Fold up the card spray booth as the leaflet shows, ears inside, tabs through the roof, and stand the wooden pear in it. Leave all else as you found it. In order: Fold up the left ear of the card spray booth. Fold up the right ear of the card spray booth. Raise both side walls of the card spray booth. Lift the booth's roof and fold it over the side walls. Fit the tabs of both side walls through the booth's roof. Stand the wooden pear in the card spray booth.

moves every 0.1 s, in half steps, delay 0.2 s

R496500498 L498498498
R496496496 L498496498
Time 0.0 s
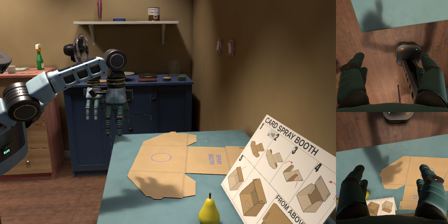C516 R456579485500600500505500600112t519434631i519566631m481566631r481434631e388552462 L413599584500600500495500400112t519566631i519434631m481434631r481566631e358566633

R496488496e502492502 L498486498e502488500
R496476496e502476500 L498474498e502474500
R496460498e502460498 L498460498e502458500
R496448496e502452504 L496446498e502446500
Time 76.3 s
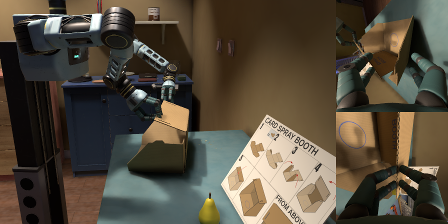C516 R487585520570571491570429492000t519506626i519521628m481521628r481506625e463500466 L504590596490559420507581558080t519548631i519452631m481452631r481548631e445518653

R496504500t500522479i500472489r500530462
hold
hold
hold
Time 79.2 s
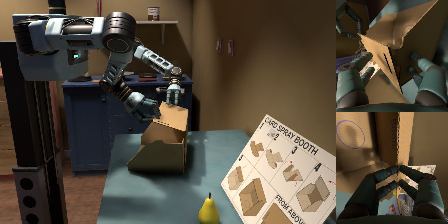C516 R485587521576564490564424492000t518507625i519522629m481522629r481506624e464505470 L505591571490557418506582557080t519548631i519452631m481452631r481548631e450525647

L498524498
L498516498
Rt500523477r500531456
hold
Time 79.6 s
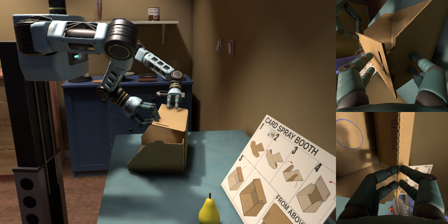C516 R485589521579560491560420493000t518507626i519522629m481522629r481506624e464509471 L505595571490557418506582557080t519548631i519452631m481452631r481548631e450527646

hold
hold
R498500498500500500500
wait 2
Li500504501
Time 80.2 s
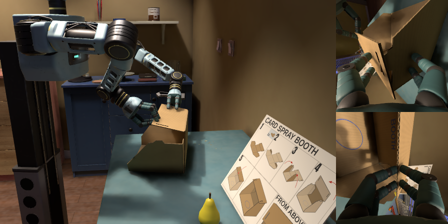C516 R485589521580559490559419492000t518507625i519522629m481522629r481506624e464509472 L505595571490557418506582557082t519548631i519450631m481452631r481548631e450527646

hold
R498500498500500500500t500523476i500472490r500531455
Li500505501
R498500498
Li500507501
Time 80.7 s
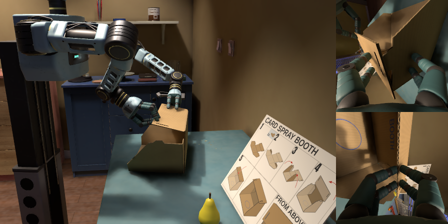C516 R485589521581558490557418492000t518507625i519522629m481522629r481507624e464509472 L505595571490557418506582556083t519548631i519450631m481452631r481548631e450527646

hold
R498500498500500500500 Li500508500
hold
Li500509500
hold
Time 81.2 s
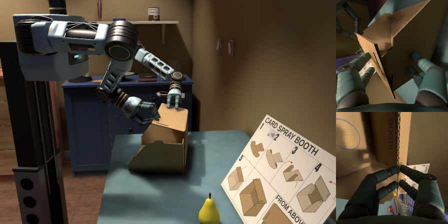C516 R485588521582556490556417492000t518507625i519522629m481522629r481507624e464510472 L505595571490557418506582556083t519548631i519449631m481452631r481548631e450527646

Rt500518484i500480494m500480494r500525471 Li500510501
Rt500506496i500494499m500494499r500509493 L498504498i500510501
Rt500499500i500501500m500501500r500499500 L498506498i500511501
Rt500497500i500503500m500503500r500497500
Rt500494500i500506500m500506500r500494500 Li500512502
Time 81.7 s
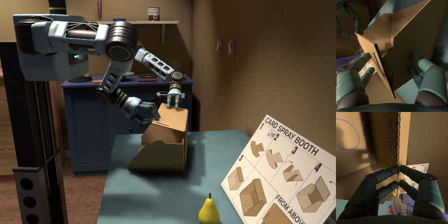C516 R485589521582556490555417492000t518506626i519522629m481523629r481506624e464510472 L505595571490557418506582556082t519548631i519450630m481452631r481548631e450527646

Rt500469503i500521502m500521502r500470504
Rt500455503i500531502m500531502r500450503 Li500512501
Rt500454502i500531501m500531501r500449502 Lr500500499
Rt500473501i500518500m500518500r500470501 Li500508500
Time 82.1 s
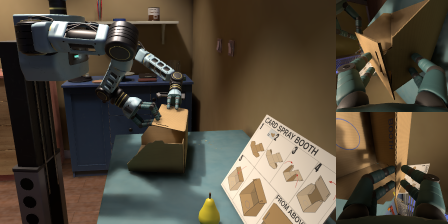C516 R485589521582557490556418492031t518487629i519534630m481534630r481489628e464510472 L505596571490557418506582556078t519548631i519454632m481452631r481548631e450527646

Rt500490501i500505500m500504500r500489501 Li500507500
Ri500496500m500496500 Li500506500
R498500496i500492500m500492500r500501501 Li500505500
Ri500493500m500493500 Li500504500
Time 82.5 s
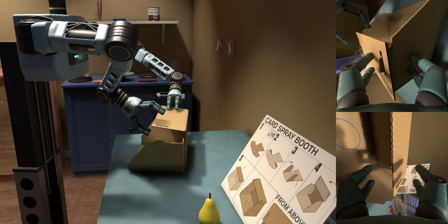C516 R485589521582557490556418492088t518452631i519556631m481556631r481451630e464510472 L505596571490557418506582557077t519548631i519455632m481452631r481548631e450527646

Ri500495500 Lr500500501
Li500503500
Li500503500
Li500502500
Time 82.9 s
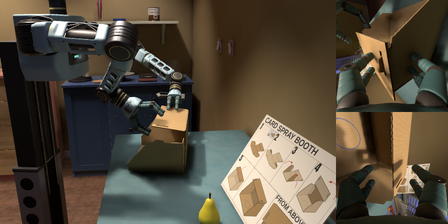C516 R485589521582557490556418492080t518452631i519549631m481549631r481452631e464510472 L505596571490557418506582557077t519548631i519455631m481452631r481548631e450527646

hold
R492500497501496508500 L498496498
R483498491502490522500e492492448 L498492498i500503500
R477494486500482532500e488480425 L498490498i500503500
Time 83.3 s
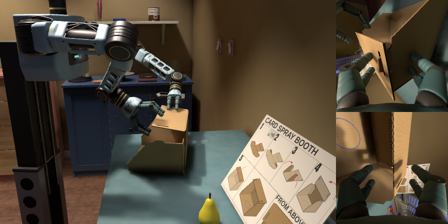C516 R485589521581558490557418493080t518452631i519548631m481549631r481452631e464509472 L505596571490557418506582557079t519548631i519453631m481452631r481548631e450527646

R473488482499476536500e482464419
R472484480499472534500e478450425 Li500503500
R470486478499468534500e472448424
R472486478499464532500e463460415
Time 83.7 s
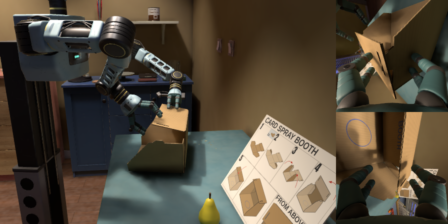C516 R481588518570572499572430501080t518452631i519548631m481549631r481452631e461504460 L505595571490557418506582557079t519548631i519453631m481452631r481548631e450527646

R474488474496462528500e457472409 Li500502501
R477488468498460524500e447482406
R483490459497458518500e436490401
R490490451499456514500e424490400
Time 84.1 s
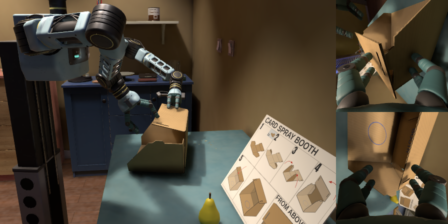C516 R476586515555583511581444518080t518452631i519548631m481549631r481452631e455499446 L505595571490557418506582557080t519548631i519452631m481452631r481548631e450527646

R500492444499454508500e414494398
R503490438500454504500e404498407 Li500504500
R505492433500452500500e401496417
R505492433500452500500e404494431
